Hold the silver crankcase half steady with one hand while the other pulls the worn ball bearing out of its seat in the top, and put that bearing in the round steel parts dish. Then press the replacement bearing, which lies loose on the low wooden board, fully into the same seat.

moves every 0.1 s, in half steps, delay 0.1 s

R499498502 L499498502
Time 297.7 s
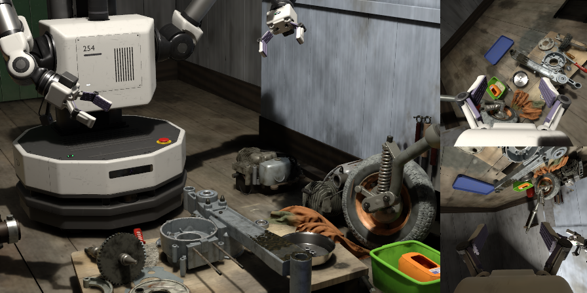C517 R427606649586550487521489597096e351516693 L538575704492559419415538536096e519512816

R501504506497498498500 L497502501
R503510509492496497500 L493508500502500501497
R508524517486492493500 L487518498504500501500
R512534525478488490500 L479526498506500502497
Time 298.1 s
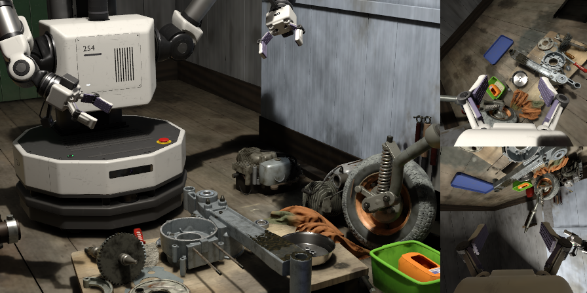C517 R429609651588546487517495598096e352517692 L537578704492560420414537536091e518511815

R515544532472484489500 L473536497509500501500
R519546534470484487497 L469544496509500501497
R519550536468482486500 L464552496511498502500
R519550536468482486500 L463556495511498502496
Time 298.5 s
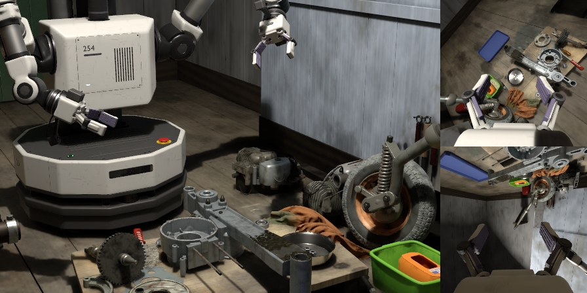C517 R432617657592537488508512599093e360525685 L531586703492564424414534538087e516510808

R518550538468482486500 L461558494512500503500
R518550538468482486500 L460558495512500503497
R518550538468482486500 L462556496512500503500
R516550537468482486500 L462556496511500502497
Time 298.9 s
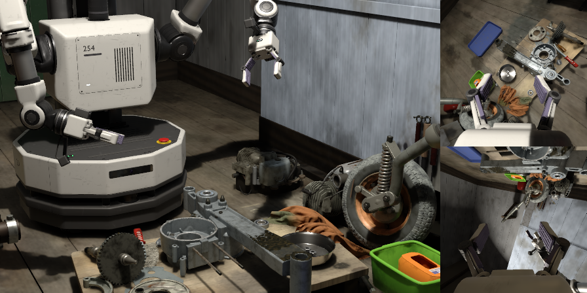C517 R436628665596527493498534594093e370536678 L524598702491571430413529540080e512508797

R518550538467480485497 L461558494511500502500
R519550536468480484500 L461558494512500503497
R518550538469482485500 L460556495512500503500
R518550538468482486500 L460556495512500503497
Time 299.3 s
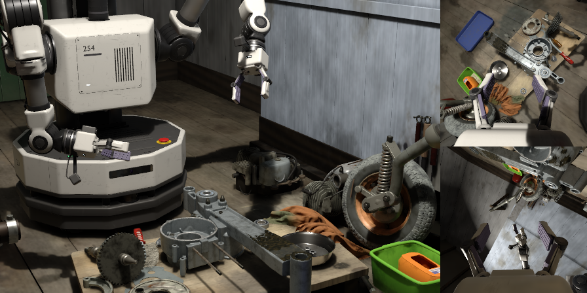C517 R440638672599516501491555583090e380551673 L516610700490576436412524542073e506509784

R518550538468482486500 L460556495511500502500
R518550538468482486500 L460558495509500504496
R518550538468482486500 L462558496511498505500
R518550538468482486497 L463558495512498503497
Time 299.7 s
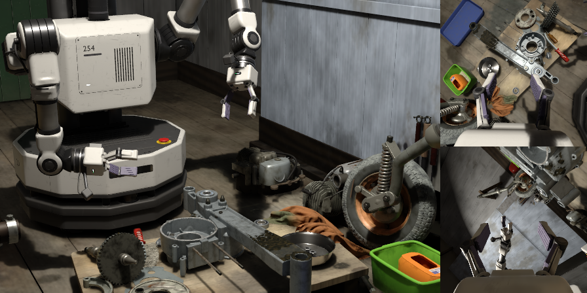C517 R444650681599507512487575565090e389566671 L507623699488581443411517543064e499511770

R518550538470482487500 L461556494512500503500
R516552537470484487500 L460556495511500502497
R518550538468484486500 L462556496511500502500
R518550538467482488500 L462558496511500502500
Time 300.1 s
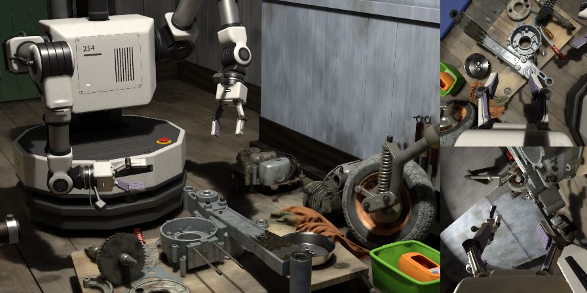C517 R448661688597501523488588545087e396580672 L500635698487586450411513544060e491517757

R518550538467482488500 L463558495509500504500
R516552537467482488497 L463558495509500504494
R520554539468482486500 L464560496509500504500
R521552540468482486500 L467560495511500502500
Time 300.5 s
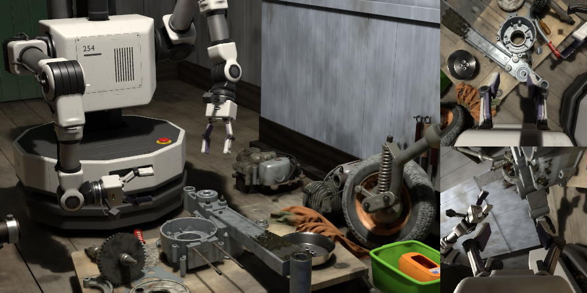C517 R452671696593499535493597523084e401592675 L492648696486589456411507544054e483525745

R523550541468482486500 L472560496511500502500
R527548539467484488500 L475558498512500503500
R536546540475486491500 L483552501512498503500
R546542540483492493500 L490544501511498502497
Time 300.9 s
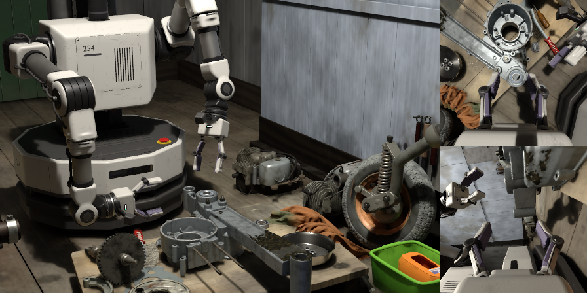C517 R457680703589499545499600504084e406602680 L488658696484592463410503544054e479534737

R546534535489496498500 L494532501506500502500
R540522526 L497522501504500501500
R524510514 L500512500
hold
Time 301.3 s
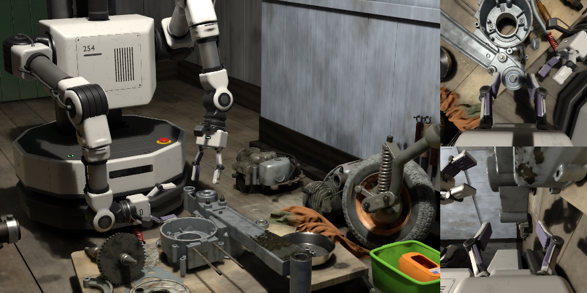C517 R465685709588500547500600500084e412607685 L487663696484593466410500544051e480538734

R502500501
hold
L499498502
R502498501 L499500502
R510498507 L499504502
R521498512500500500494 L499512502
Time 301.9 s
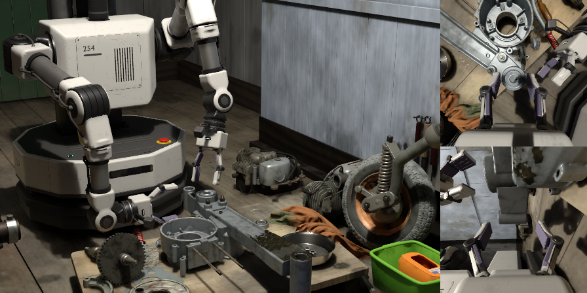C517 R465686709588500547500600500084e412607686 L487664696484593466410500544051e480539734

R531498515 L499518502
R534498518500500500493 L499522502
R531498518 L499518502
R522498514500502500488 L500514500500500500497
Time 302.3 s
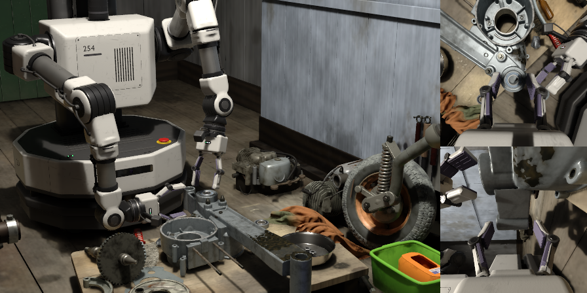C517 R472686712588500547500600500076e417607690 L487668696484593466410500544051e481542732

R512498508 L498510499500500500497
R503498502500500500484 L500510500500500500496
R502500501 L499508502
R502502501500500500500 L499506502
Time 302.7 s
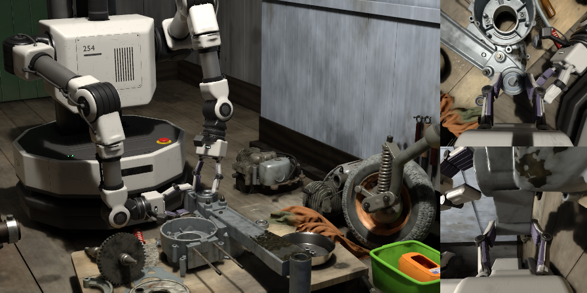C517 R474685713589500546500600500061e418607691 L487670696484593466410500544046e482544731

hold
hold
L500500500
L500500500500500500490
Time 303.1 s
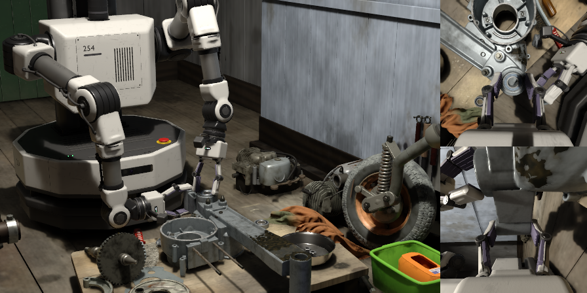C517 R474685713589500546500600500061e418607691 L487671696484593466410500544046e482545731

L500502500
L500502500500500500497
hold
hold
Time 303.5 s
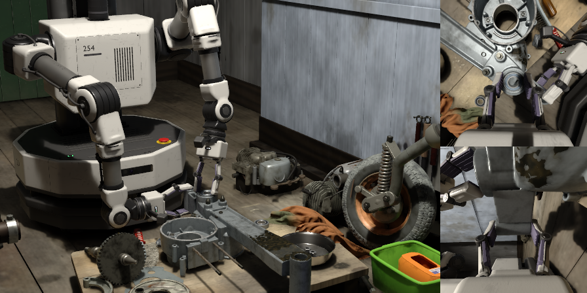C517 R474685713589500546500600500061e418607691 L487670696484593466410500544041e482544731

hold
L499504502500500500487
hold
hold
hold
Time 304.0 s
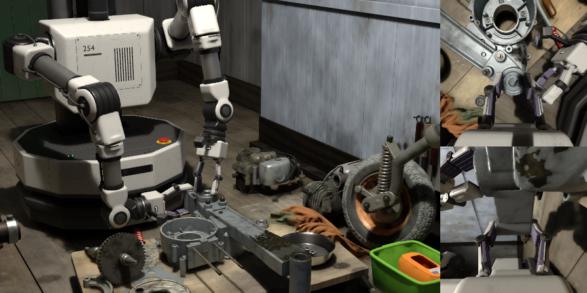C517 R474685713589500546500600500061e418607691 L487670696484593466410500544040e482544731

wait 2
L499492502
L499476502
L499462502
L501450503
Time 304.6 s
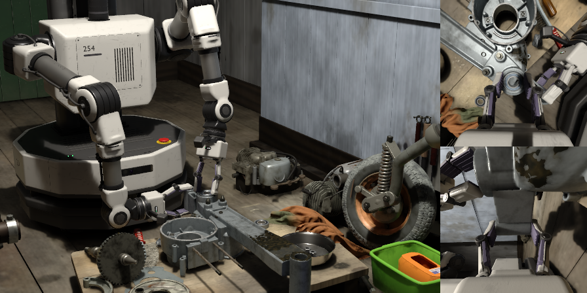C517 R474685713589500546500600500061e418607691 L487667696484593466410500544039e481541733

L499460502
L499466502
L499480502
hold
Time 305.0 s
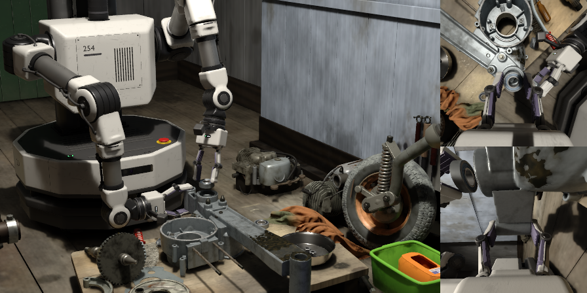C517 R474685713589500546500600500061e418607691 L487661696484593466410500544039e479536735

L500498500
hold
hold
L514500493500496500500
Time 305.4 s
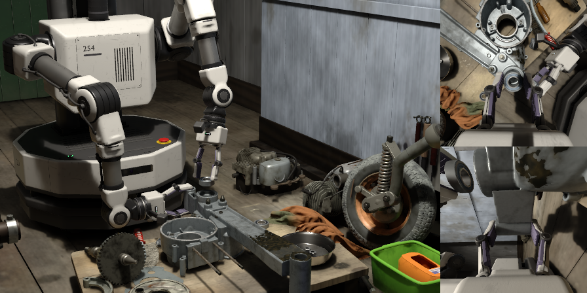C517 R474685713589500546500600500061e418607691 L487660696484593466410500544039e479536735

L533500483500490500500
L558500474500482500500
L579498463500476500500
L595498454498472499500
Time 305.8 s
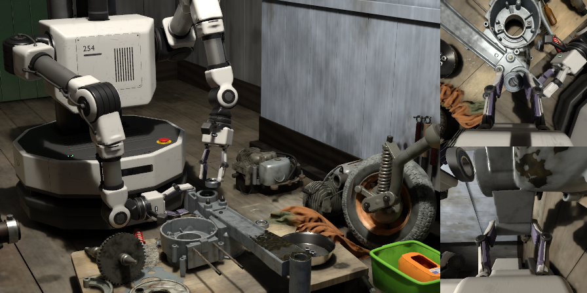C517 R474685713589500546500600500061e418607691 L496660692486593465407499536039e489538737

L601500449498468499500
L603508448499466497500
L602518450499466497500
L598530452499466497500
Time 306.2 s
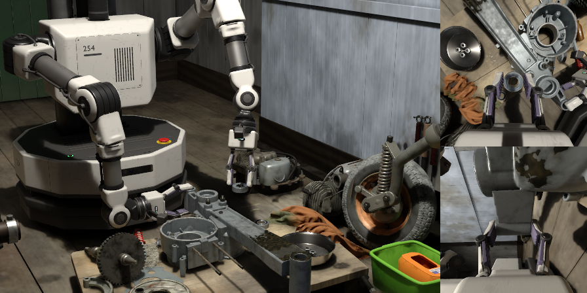C517 R474685713589500546500600500061e418607691 L516662682493593464401499516039e502545738

L596542453499466497500
R500502500 L592554455499468497500
L588560457498468499500
L584560460498468499500
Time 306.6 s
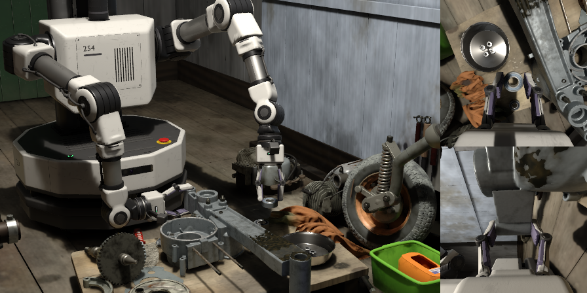C517 R474685713589500546500600500061e418607691 L535672673502593463400499494039e510562736

L579562461498468499500
L560564470498476496500
L538564482498484496500
L515554491
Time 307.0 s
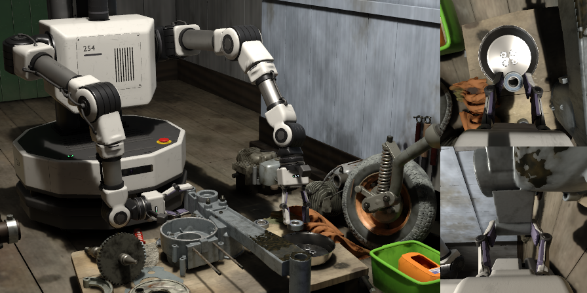C517 R474685713589500546500600500061e418607691 L549685666509593464403499475039e513582734

L504544498
L498532499
L498526499500500500510
L498514499500500500508
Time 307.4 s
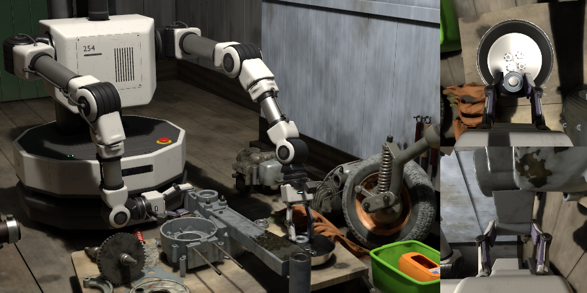C517 R474685713589500546500600500061e418607691 L551694665510593464404500473044e513590734

L497506501
hold
hold
hold
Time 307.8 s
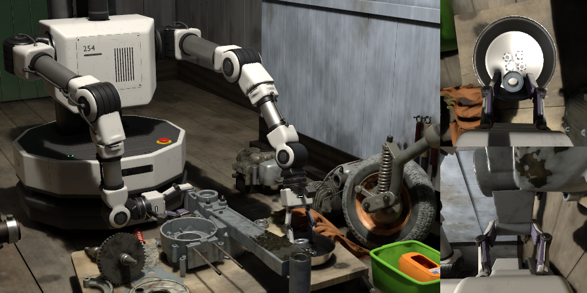C517 R474685713589500546500600500061e418607691 L550695665510593464404500473048e513591734

hold
hold
L499496502
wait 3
L499482502
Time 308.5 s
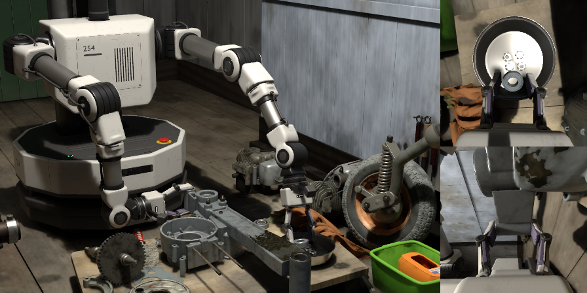C517 R474685713589500546500600500061e418607691 L550694665510593464404500473048e513591734

L498464503500500500503
L493444510500504500500
L486438524500512500503
L476452547500524500500
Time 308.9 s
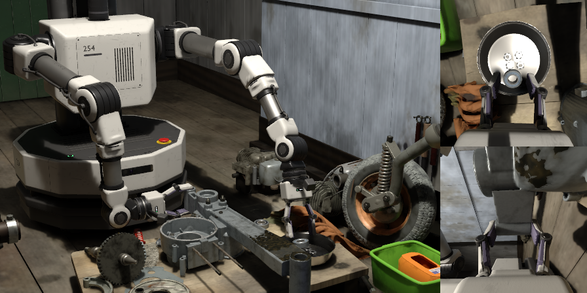C517 R474685713589500546500600501061e418607691 L549687667510593463403500475053e514579735

L466476566500534500503
L458494578502538501500
L456498581502540501503
L456502581502540501500
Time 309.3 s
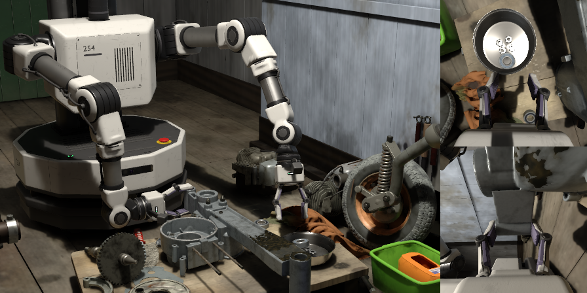C517 R474685713588500547500600501061e418607691 L542682682500593462400500501060e518567740

L457508580502540501500
L458516578502540501500
L457522577502540501500
L459526573500538500500
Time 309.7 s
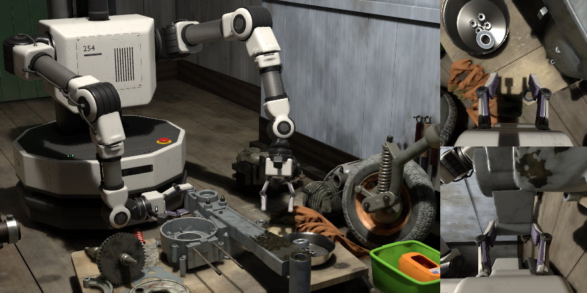C517 R474685713588500547500600501061e418607691 L534685697490593464404500528060e522563745

L463528567500534500500
L471522551502526501500
L480514535502518501500
L489506517
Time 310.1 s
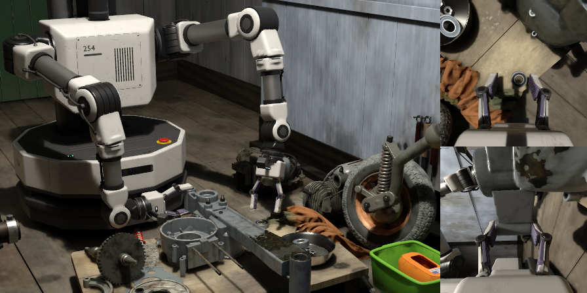C517 R474685713588500547500600501061e418607691 L528689707484593466410500544060e526564748

hold
hold
hold
L496512502500500500497
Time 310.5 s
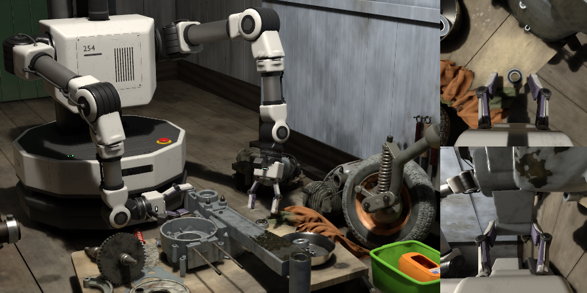C517 R474685713588500547500600500061e418607691 L528690708483593467411500547060e526564748

L494526501500500500493
L494536501
L496534502500500500497
L496530502
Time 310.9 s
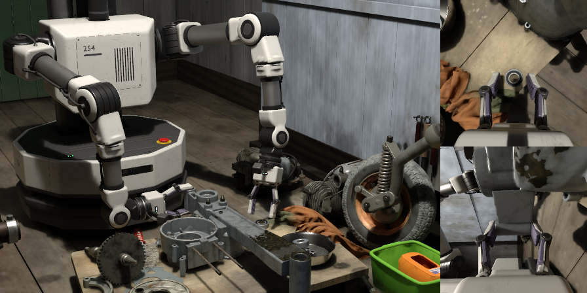C517 R474685713589500547500600500061e418607691 L527695708482593467412500547050e526570746

L499522502
L499512502
L500504500
hold
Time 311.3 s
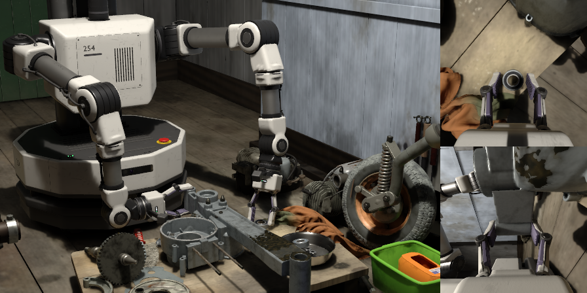C517 R474685713589500546500600500061e418607691 L527700708482593467412500547050e525573745

L500498500500500500493
hold
hold
hold
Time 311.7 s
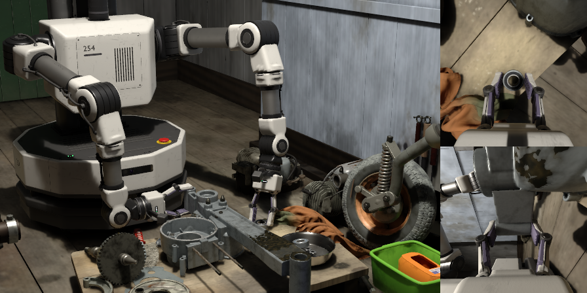C517 R474685713589500546500600500061e418607691 L527700708482593467412500547043e525573745

L499498502500500500490
L499498502500500500485
hold
hold
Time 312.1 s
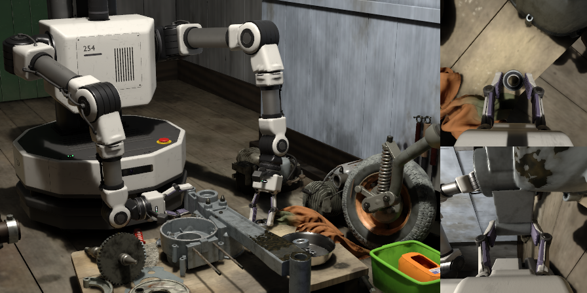C517 R474685713589500546500600500061e418607691 L527699708482593467412499547042e526573745

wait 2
L498484499
L498466499
L500438500
L499416502
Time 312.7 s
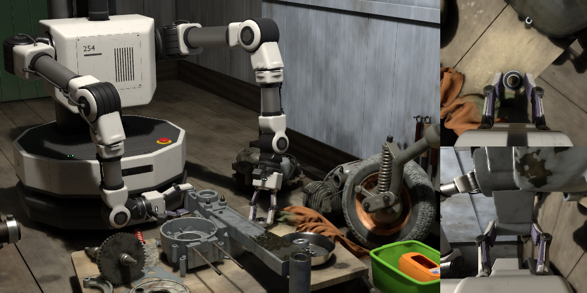C517 R474685713589500546500600500061e418607691 L527693708482593467411500547042e526567747

L499398502503500499500
L497392501504500501500
L491390499504498501500
L479398496504498501500
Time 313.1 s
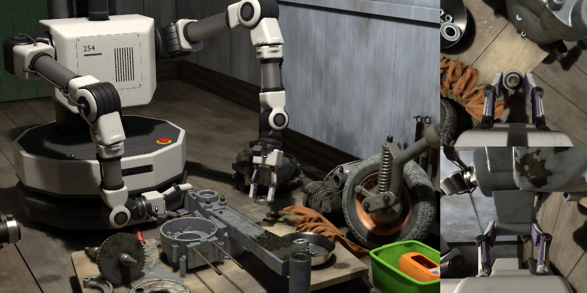C517 R474685713588500547500600500061e418607691 L527675708482593468411499546042e524549754

L451420487504500501500
L423446478504500501500
L403472472504500501500
L396488470503498502500
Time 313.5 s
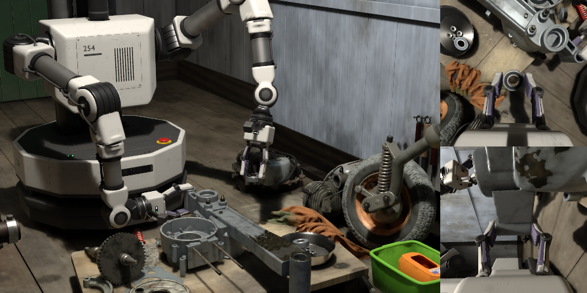C517 R474685713588500547500600500061e418607691 L516661705483594471411498545042e510537749

L394498471
L397502471502500504500
L409512474
L428526479502500501500
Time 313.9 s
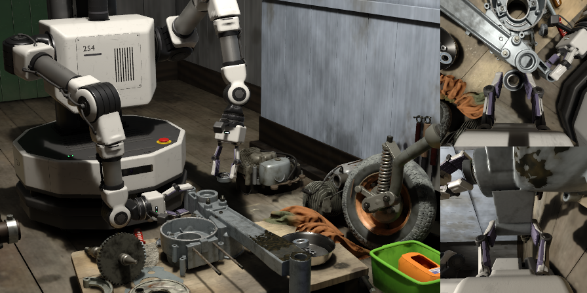C517 R474685713588500547500600500061e418607691 L493661699483595474410496544042e487536737

L457532489
L480532494
L496520499
hold
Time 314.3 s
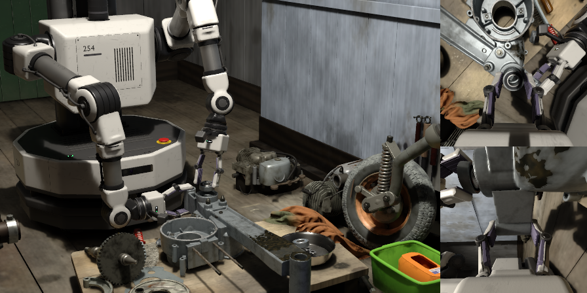C517 R474685713588500547500600500061e418607691 L488667697482595474410495544042e481542733

hold
hold
L498502499497500498500
L499504502493500496500
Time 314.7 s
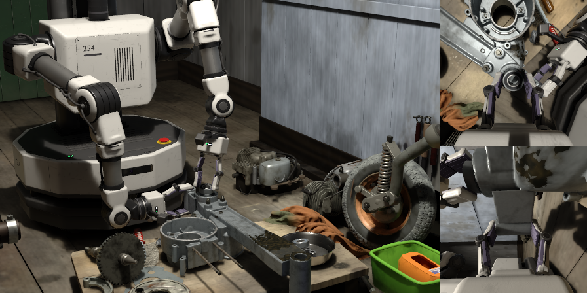C517 R474685713588500547500600500061e418607691 L488667697482595473410496544042e481542732

L499506502
L500506500497500498500
L499504497
L499502497496500499500
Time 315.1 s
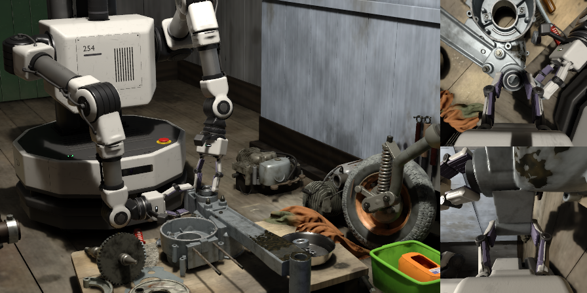C517 R474685713588500547500600500061e418607691 L488669697484594471410499544042e481543732

L498502499491500499500
L500502500487500498500
L499504502489500498500
hold
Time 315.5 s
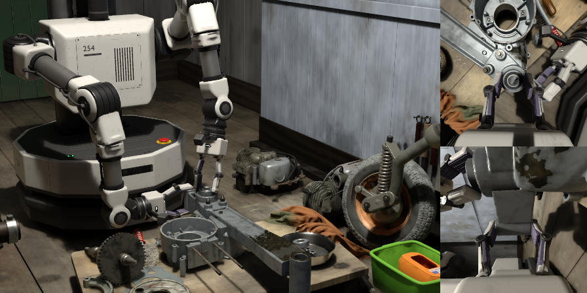C517 R474685713588500547500600500061e418607691 L488669697485592464410503544042e482543732

L499506502
hold
hold
hold
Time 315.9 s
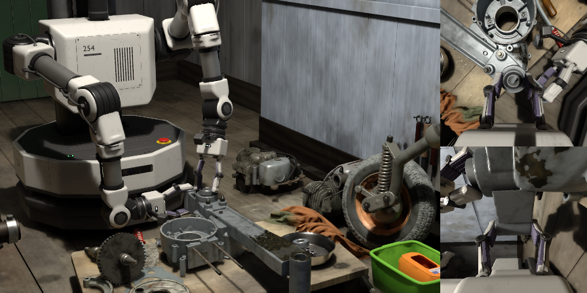C517 R474685713588500547500600500061e418607691 L488669697485592464410503544042e482543732

L497500501508500498500
L498496499516500498500
L498496499513500499500
L499496502
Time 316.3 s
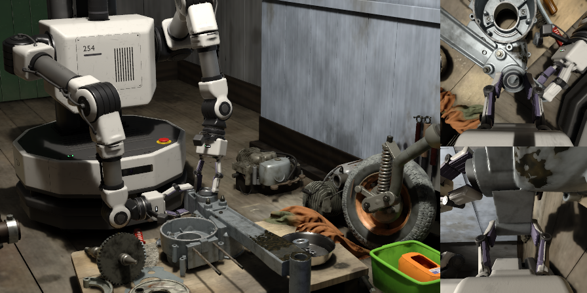C517 R474685713589500546500600500061e418607691 L488669697486594470410501544042e480543731

L499500502503500499500
L499502502504500501500
L500504500506500499500
hold
